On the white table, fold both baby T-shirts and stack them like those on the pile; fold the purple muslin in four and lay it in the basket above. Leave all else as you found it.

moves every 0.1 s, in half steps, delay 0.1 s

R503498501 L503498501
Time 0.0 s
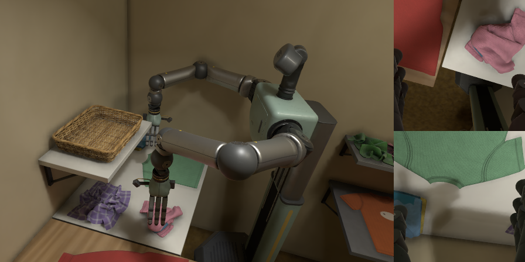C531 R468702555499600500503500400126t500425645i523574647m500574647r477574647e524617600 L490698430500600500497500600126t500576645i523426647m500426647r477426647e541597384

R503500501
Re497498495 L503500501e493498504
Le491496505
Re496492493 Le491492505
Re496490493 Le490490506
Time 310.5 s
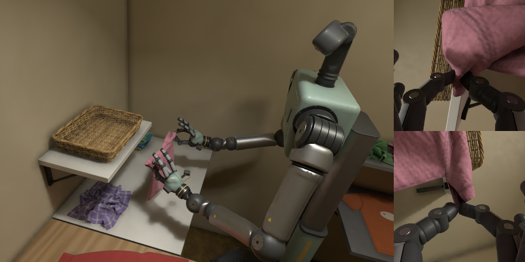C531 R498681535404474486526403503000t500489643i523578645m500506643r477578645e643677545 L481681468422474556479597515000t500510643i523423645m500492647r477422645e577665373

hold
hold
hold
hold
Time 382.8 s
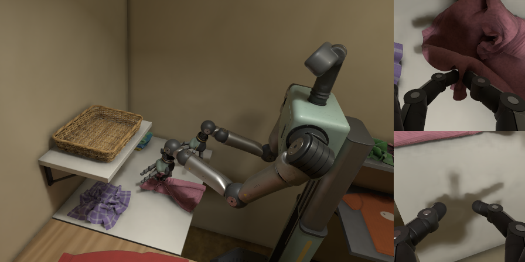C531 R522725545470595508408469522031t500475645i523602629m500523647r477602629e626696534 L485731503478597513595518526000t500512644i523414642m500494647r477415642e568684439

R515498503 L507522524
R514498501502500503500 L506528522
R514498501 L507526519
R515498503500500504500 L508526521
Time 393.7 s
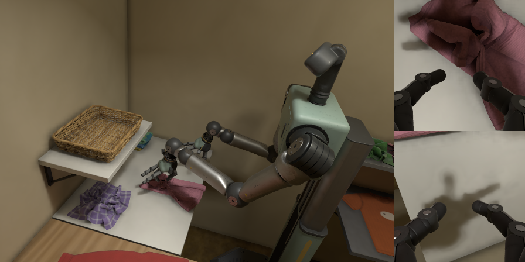C531 R527725546467594509409466522031t500475645i523602629m500523647r477602629e633696533 L490730501485598510593511536032t500526645i523397629m500476647r477398629e569685439

L522478457500480500500
L515486473499488498500
hold
hold
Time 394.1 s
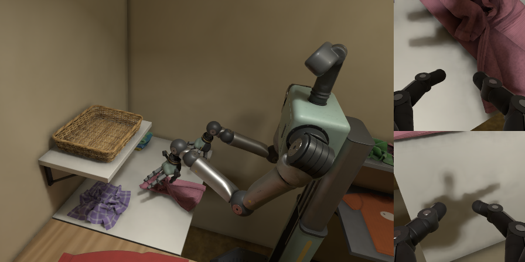C531 R527725546467594509409466522031t500475645i523602629m500523647r477602629e633696533 L495726493484598508587511549032t500526645i523397629m500476647r477398629e573688433

hold
hold
hold
L514500485501510509500t500503500m500497500
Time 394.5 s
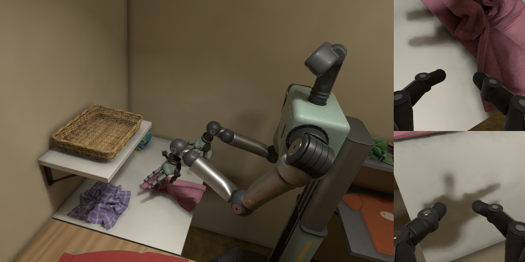C531 R527725546467594509409466522031t500475645i523602629m500523647r477602629e633696533 L495726493484598507587510549032t500526645i523397629m500476647r477398629e573688433

L527502471503520517500t500507500m500493500
L533504465504526519500t500510500m500490500
L534502467504526519500t500511500m500489500
L533504465503526517500
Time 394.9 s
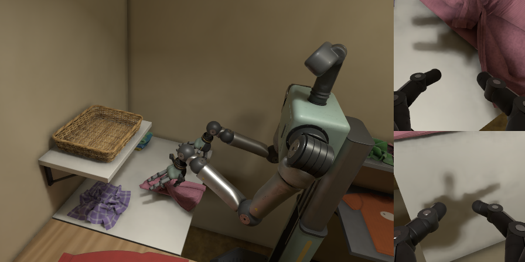C531 R527725546467594509409466522031t500475645i523602629m500523647r477602629e633696533 L500727488475596512591520536046t500533645i523397629m500468647r477398629e580692426

R500498500 L531506466501526518500
L532504468501526518500t500503500
L534504467504526519500
L533504465504524519500e564506459
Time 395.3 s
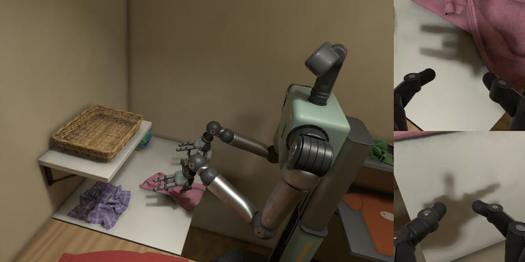C531 R527725546467594509409466522031t500475645i523602629m500523647r477602629e633696533 L506728481465592519593532518058t500539645i523397629m500463647r477398629e592696415

L532504468503524517500e559502459
L531504466503526517500e562498464
L532506468504524519500e561496462
L536512479501522522500e532488415
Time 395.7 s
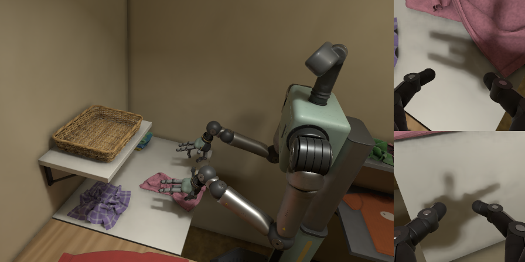C531 R527725546467594509409466522031t500475645i523602629m500523647r477602629e633696533 L513729474458586529590544502059t500539645i523397629m500463647r477398629e606696406

L543518491499520526500e493474372
L545524495499520526500e474462372
L549528493499520526500e485462398
L548526495499520526500e501468430
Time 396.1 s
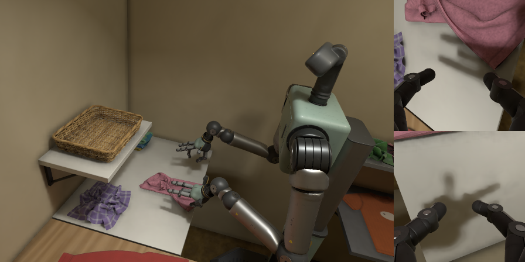C531 R527725546467594509409466522031t500475645i523602629m500523647r477602629e633697533 L521733472448577536579560488059t500539645i523397629m500462647r477398629e607691383

L548524495499520526500e514476453
L548522495499518526500e521480465
L546526496499518526500
L533536497498516524500
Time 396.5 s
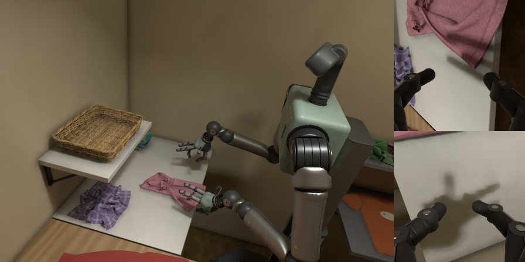C531 R527725546467594509409466522031t500475645i523602629m500523647r477602629e633697533 L531738471439567543564573477059t500539645i523397629m500462647r477398629e610685370

L521548497496512521500
L518552499495512519500
L517550497494510517500
L511530498497506511500
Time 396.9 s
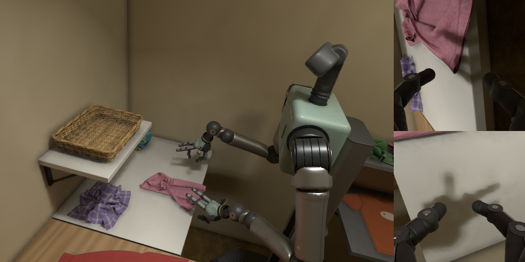C531 R527725546467594509409466522031t500475645i523602629m500523647r477602629e633697533 L536748470434558548549581468059t500539645i523397629m500462647r477398629e613684369

hold
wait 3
L503500501
L501500502
L501500502
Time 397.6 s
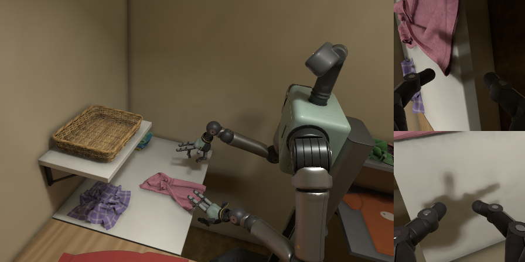C531 R527725546467594509409466522031t500475645i523602629m500523647r477602629e633697533 L536751470433557548546582467059t500539645i523397629m500462647r477398629e614685370

hold
hold
L493504508
L484508516499500498500
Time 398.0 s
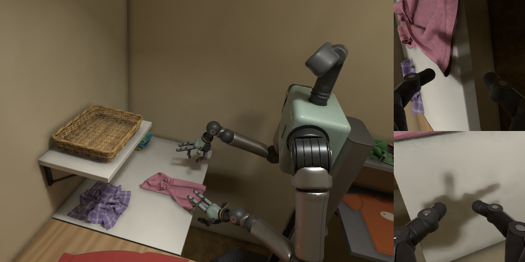C531 R527725546467594509409466522031t500475645i523602629m500523647r477602629e633697533 L536751470433557548546582467059t500539645i523397629m500462647r477398629e614685370

L480510518
L482510517
L487510514
L492512509
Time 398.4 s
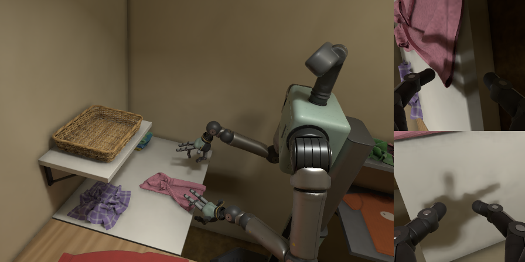C531 R527725546467594509409466522031t500475645i523602629m500523647r477602629e633697533 L532753475434557548547582467059t500539645i523397629m500462647r477398629e611687374

L494514506
L494514506
hold
L500502500
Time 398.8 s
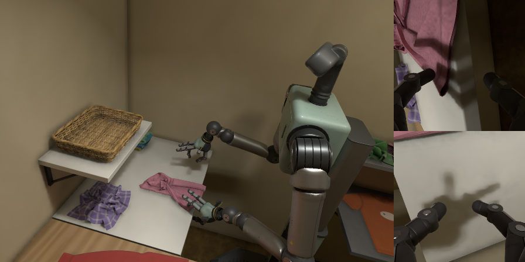C531 R527725546467594509409466522031t500475645i523602629m500523647r477602629e633697533 L530757476434557548547582467059t500539645i523397629m500462647r477398629e610689377

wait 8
L502500499
hold
L502502499
hold
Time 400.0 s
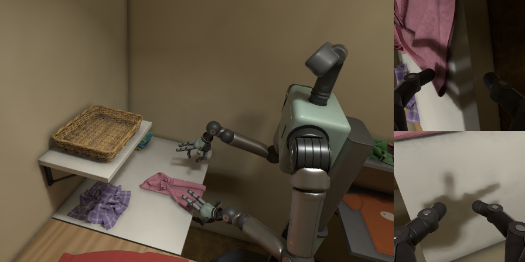C531 R527725546467594509409466522031t500475645i523602629m500523647r477602629e633697533 L530757476434557548547582467059t500539645i523397629m500462647r477398629e610689377

L503500501
L503500501
L502502499
hold
hold
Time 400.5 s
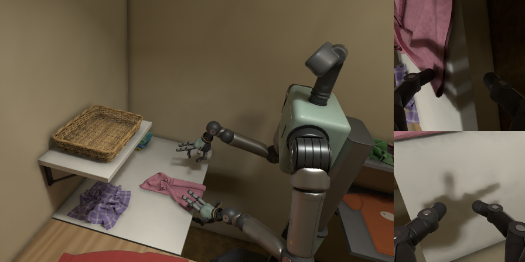C531 R527725546467594509409466522031t500475645i523602629m500523647r477602629e633697533 L530758476434557548547582467059t500539645i523397629m500462647r477398629e610689378

hold
L504498502
L509500504500498500500
L515502505500496500500
L517502506498496501500
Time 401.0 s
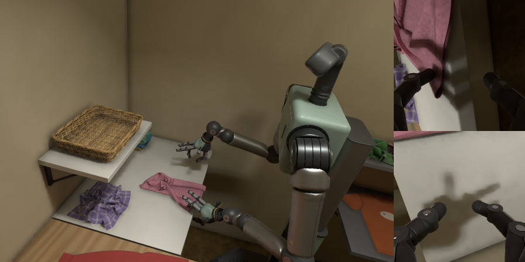C531 R527725546467594509409466522031t500475645i523602629m500523647r477602629e633697533 L531758476433558547547582467059t500539645i523397629m500462647r477398629e610689378

L516500507498496501500
L515500505500494500500
L515502505500494500500
L515502505
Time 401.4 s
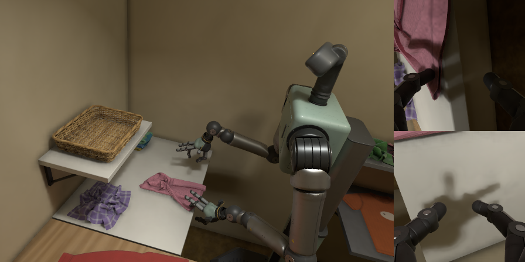C531 R527725546467594509409466522031t500475645i523602629m500523647r477602629e633697533 L534759477432558545548582469059t500539645i523397629m500462647r477398629e613690381

L513502506500496500500
L514502508500496500500
L515500510500496500500
L514500508
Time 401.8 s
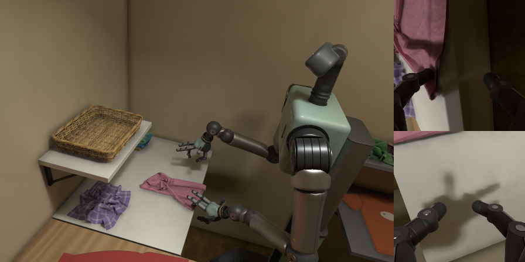C531 R527725546467594509409466522031t500475645i523602629m500523647r477602629e633697533 L537759479430558543549582470061t500539645i523397629m500461647r477398629e616691384

L512500509500496500500
L512500509
L513500511500496500500m500502500
L514500508
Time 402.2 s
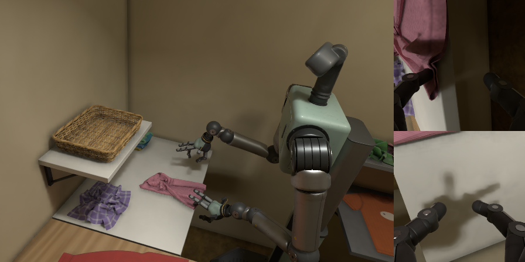C531 R527725546467594509409466522031t500475645i523602629m500523647r477602629e633697533 L539759481429558541550582471061t500539645i523397629m500460647r477398629e618691386

L510500506500498500500m500503499
L505500501
hold
Lm500503500
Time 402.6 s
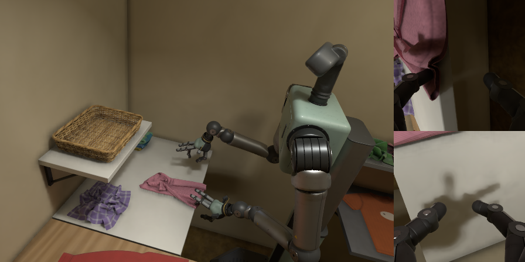C531 R527725546467594509409466522031t500475645i523602629m500523647r477602629e633697533 L541759482429558540550582472061t500539645i523397629m500461646r477398629e620692388

Lm500504500
hold
L500498500t500497500
L500496500t500495500m500505500
L500494500
L500494500t500495500m500505500
L498494501t500495500m500505500
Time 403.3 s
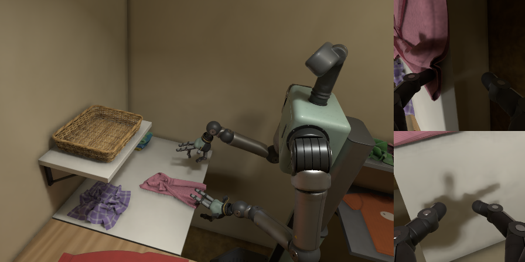C531 R527725546467594509409466522031t500475645i523602629m500523647r477602629e633697533 L541759482429558540550582472055t500536645i523397629m500463646r477398629e620692388

L498492501t500495500m500505500
L499492503501498502500t500495500m500505500
L500494500t500495500m500505500
L500494500t500495500m500505500
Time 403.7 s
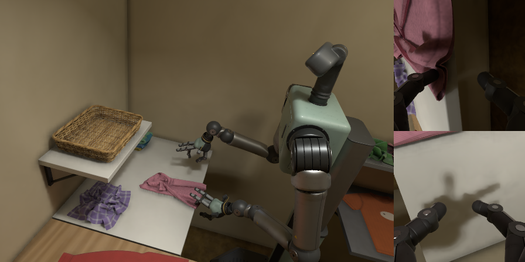C531 R527725546467594509409466522031t500475645i523602629m500523647r477602629e633697533 L540757482428557540550582472045t500531645i523397629m500468647r477398629e620692389

L498492501t500494500m500505500
L498492501t500494500m500505500
L500494500t500494500m500505500
L500494500t500494500m500505500
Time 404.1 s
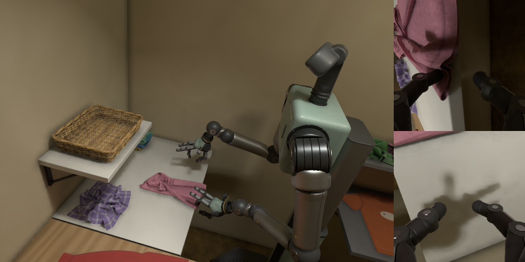C531 R527725546467594509409466522031t500475645i523602629m500523647r477602629e633697533 L540756483428557540550582473034t500525645i523397629m500473647r477398629e620692389

L500492500t500494500m500505500
L498492501t500494500m500505500
L498494501t500494500m500505500
L499494503t500495500m500505500
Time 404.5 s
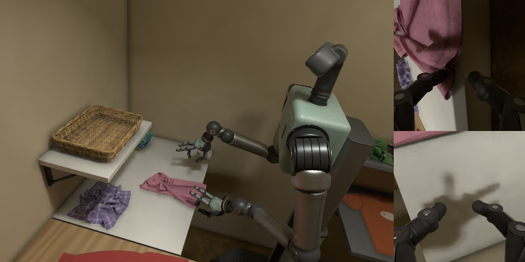C531 R527725546467594509409466522031t500475645i523602629m500523647r477602629e633697533 L539755483428557540550582473022t500519645i523397629m500479647r477398629e620692389

L501492502t500495500m500505500
L500492500t500495500m500505500
L500494500t500495500m500505500
L500494500t500495500m500505500
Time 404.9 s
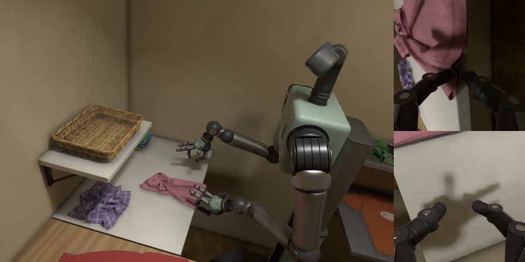C531 R527725546467594509409466522031t500475645i523602629m500523647r477602629e633697533 L539754483428557540550582473011t500513645i523397629m500484647r477398629e620692389

L500494500t500495500m500505500
L500494500t500495500m500505500
Lt500494500m500506500
Lt500494499m500506499
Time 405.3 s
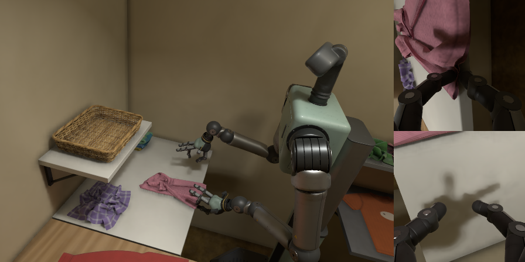C531 R527725546467594509409466522031t500475645i523602629m500523647r477602629e633697533 L539753484428557540550582473001t500508645i523397629m500489647r477398629e620692389

Lt500494499m500508499
Lt500492496i500501501m500512495r500500501
Lt500481490i500505504m500529485r500504504
Lt500471482i500506505m500542471r500506505
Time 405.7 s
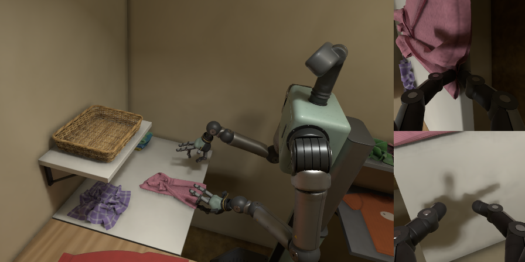C531 R527725546467594509409466522031t500475645i523602629m500523647r477602629e633697533 L539753484428557540550582473000t500507646i523398629m500489648r477397629e620692389

Lt500469479i500506505m500545467r500508506
Lt500469480i500506505r500507505
L502496499493504504500i500506505r500507505
L502490499485510511500t500470480i500507505r500507504
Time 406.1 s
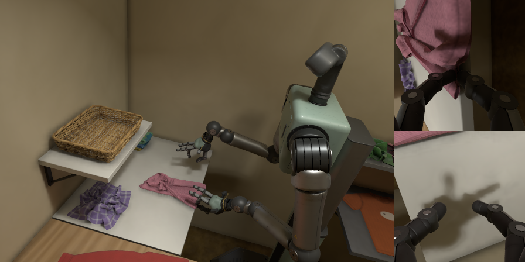C531 R527725546467594509409466522031t500475645i523602629m500523647r477602629e633697533 L539753484428557539550582472000t500506646i523405635m500489648r477406636e620692389

L503484498481516515500i500507504r500507504
L504482500478518517500i500505503r500507504
L503482498477518516500i500506503r500507504
L503482498477518516500i500507504r500507503
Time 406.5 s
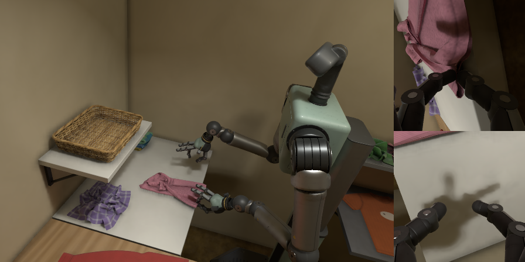C531 R527725546467594509409466522031t500475645i523602629m500523647r477602629e633697533 L539750483427555540536581455000t500506646i523413640m500490648r477414641e618692387

L502484499478516517500r500507503
L502484499478516517500i500505502
L504486500477518516500i500503501
L505488501477518516500i500502501r500501501
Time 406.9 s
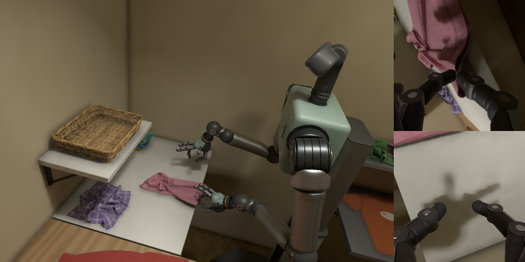C531 R527725546467594509409466522031t500475645i523602629m500523647r477602629e633697533 L539746483425553540520575437000t500506646i523420644m500490648r477422644e616691385

L505490504477516516500i500502501
L503492505478516515500
L503492505477516513500
L502492503476516514500
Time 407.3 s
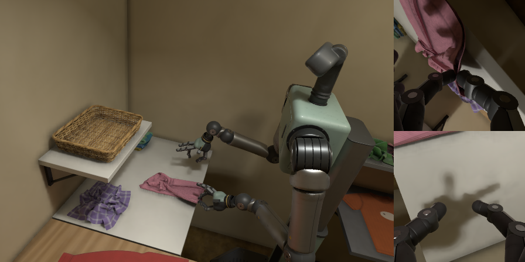C531 R527725546467594509409466522031t500475645i523602629m500523647r477602629e633697533 L540745484425552541503565424000t500506645i523422645m500489648r477422645e614691385

L505494504477516516500
L505494504477516516500
L505492504477518516500
L505492504476518514500
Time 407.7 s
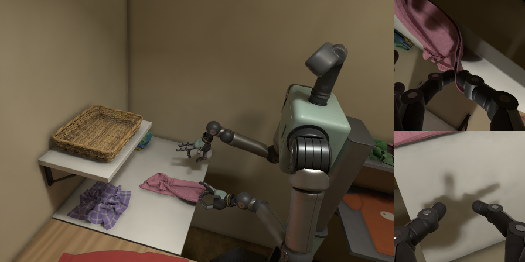C531 R527725546467594509409466522031t500475645i523602629m500523647r477602629e633697533 L540743485424551541487550414000t500505645i523422645m500489648r477422645e612692385

L502492503476516514500
L502492503477516516500
L506494506477516516500
L506496506474516515500e482502506
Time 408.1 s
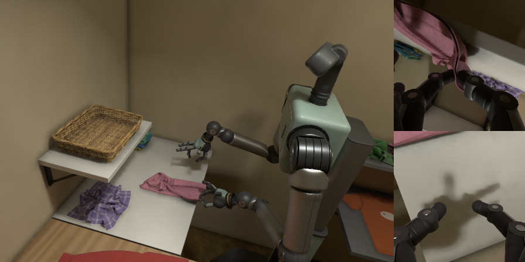C531 R527725546467594509409466522031t500475645i523602629m500523647r477602629e633697533 L541742486424549542471531410000t500505645i523422645m500489648r477422645e609692384

L507498508472516516500
L504498507472518516500
L505500509472518516500
L504500507472516516500m500544468
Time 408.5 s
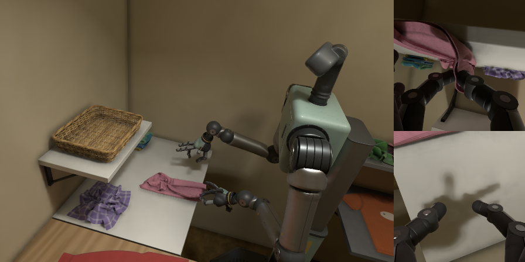C531 R527725546467594509409466522031t500475645i523602629m500523647r477602629e633696533 L541742488424549542457508410000t500505645i523422645m500490648r477422645e606692386

L505498509473516518500
L505498509473518518500
L505498509472518516500
L504498507472516516500
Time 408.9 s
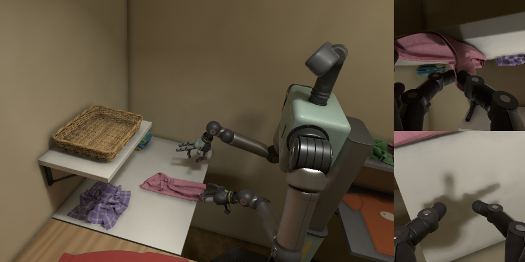C531 R527725546467594509409466522031t500475645i523602629m500523647r477602629e633696533 L542742489423548541446484418000t500505645i523422645m500490647r477422645e604693387

L504500507472516516500
L506504506472516516500
L505504504472516516500
L505504504472516516500
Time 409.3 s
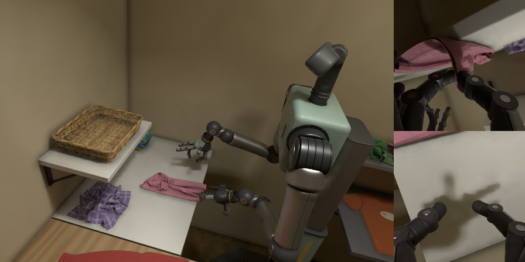C531 R527725546467594509409466522031t500475645i523602629m500523647r477602629e633696533 L543742491422548541439461431000t500505645i523422645m500490647r477422645e603693389

L503504505472516516500
L503506505471516517500
L503506505471516517500
L503504505472516516500
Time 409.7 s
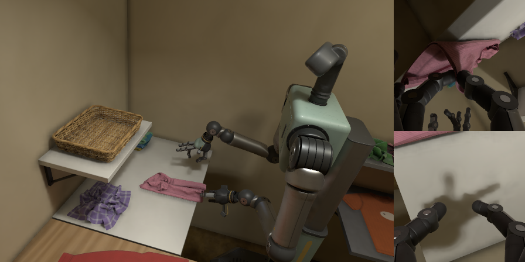C531 R527725546467594509409466522031t500475645i523602629m500523647r477602629e633696533 L543744492421547540438440449000t500505645i523422645m500490647r477422645e601694391

L503510505471516514500
L504518502471514514500
L503520501476510511500
L503510501490504506500
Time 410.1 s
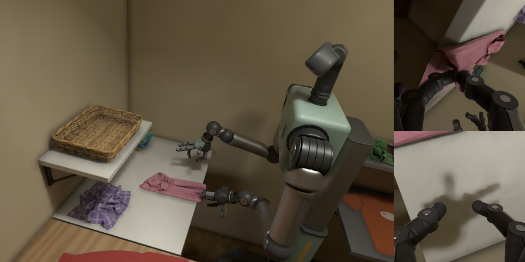C531 R527725546467594509409466522031t500475645i523602629m500523647r477602629e633696533 L544747493421547539441425471000t500505645i523422645m500490647r477422645e599694394

hold
hold
hold
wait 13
L502498503
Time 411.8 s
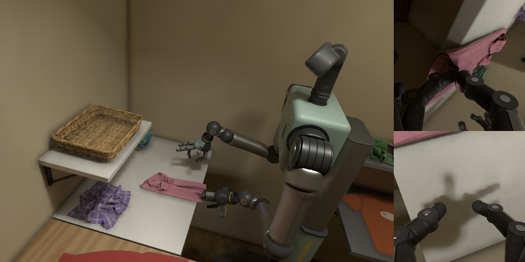C531 R527725546467594509409466522031t500475645i523602629m500523647r477602629e633696533 L544748493421547539442423473000t500505645i523422645m500490647r477422645e599695395

L504500507
L503502510
L504502507
hold
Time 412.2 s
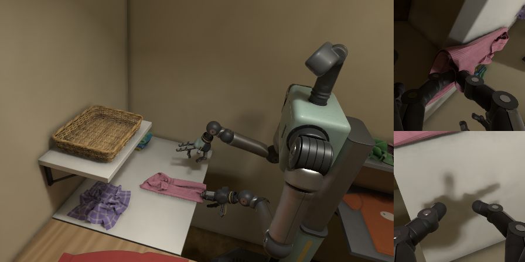C531 R527725546467594509409466522031t500475645i523602629m500523647r477602629e633696533 L544748495421547539442423473000t500505645i523422645m500490648r477422645e599695396

L503498501
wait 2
Lt500472481m500543469
Lt500481488i500494497m500533479r500494497
Lt500501496i500485491m500510493r500484491
Lt500515500i500481489m500492499r500483490
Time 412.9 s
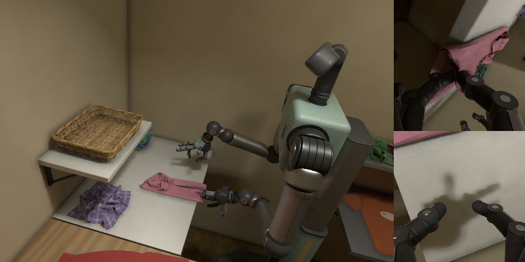C531 R527725546467594509409466522031t500475645i523602629m500523647r477602629e633696533 L544748495421547539442423473000t500506645i523419644m500490647r477419644e600695397

Lt500516500i500484489m500489499r500487491
Lt500517501i500488491m500486501r500489492
Lt500508501m500493501r500492494
Lt500503500i500496496m500498500r500494495
